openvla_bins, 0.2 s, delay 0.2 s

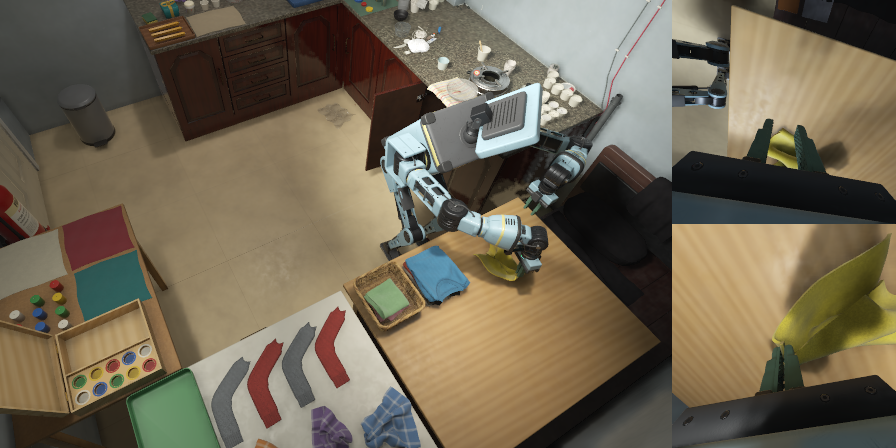R 727 194 1712, 1 68 73, -18 -72 67, 4. L 824 -63 1836, -16 62 76, 53 71 -47, 30. Base. Camera 2361, 3 -56 -83

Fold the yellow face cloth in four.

128 128 128 128 128 128 0 128 128 128 128 128 128 70 128 128 128
